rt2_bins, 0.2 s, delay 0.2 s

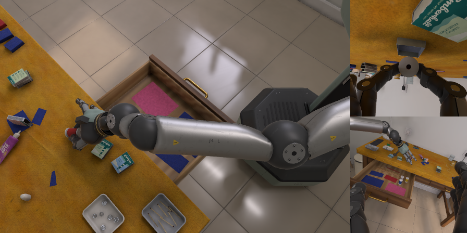R 469 -221 423, 60 77 -18, 77 -51 37, 126, tips 0 -75 145, 23 74 147, 0 74 147, -23 74 147. L 896 251 172, 73 -15 -66, 16 99 -5, 12, tips 0 16 145, 23 -88 140, 0 -13 147, -23 -87 140. Camera 600 525 841, 2 -43 -90, -100 -1 -2

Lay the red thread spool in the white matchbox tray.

0 128 128 128 128 128 128 0 128 128 128 128 128 128 128 128 128 128 128 128 128 128 126 128 128 128 255 128 128 128 128 128 128 128 128 128 128 128 128
